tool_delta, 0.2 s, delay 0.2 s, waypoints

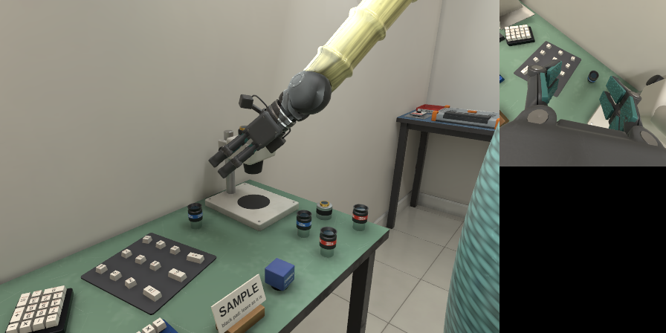R -55 257 722, -74 66 14, 26 8 96, 78. Camera 465, -1 35 94, 100 2 0

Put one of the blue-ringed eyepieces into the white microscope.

R466535604482489504500
